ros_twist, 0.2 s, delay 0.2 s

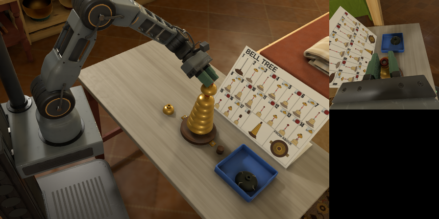R 576 -108 1027, 39 -82 -43, -90 -43 1, 21. Base. Camera 54 -736 1734, 33 58 -74, 91 -41 8

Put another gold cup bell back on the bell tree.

twist: {linear: {x: 0.000, y: 0.000, z: -0.072}, angular: {x: 0.00, y: 0.00, z: 0.00}}
gripper: {position: 0.012}
cmd_vel: {linear: {x: 0.000, y: 0.000}, angular: {z: 0.00}}
